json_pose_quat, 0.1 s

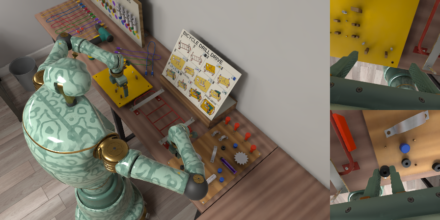R 341 -300 59, 0 0 -100, -10 -99 0, 21. L 386 189 106, -1 0 -100, -12 -99 0, 110. Base. Camera -129 -698 1349, 39 40 -83, 72 -70 0
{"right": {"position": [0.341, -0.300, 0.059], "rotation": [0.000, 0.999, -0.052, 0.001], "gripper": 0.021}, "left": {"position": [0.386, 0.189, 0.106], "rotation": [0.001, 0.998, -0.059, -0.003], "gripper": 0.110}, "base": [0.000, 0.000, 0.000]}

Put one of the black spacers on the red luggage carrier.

{"right": {"position": [0.338, -0.264, 0.094], "rotation": [0.001, 0.999, -0.052, -0.001], "gripper": 0.011}, "left": {"position": [0.394, 0.196, 0.106], "rotation": [0.004, 0.990, -0.140, 0.000]}}
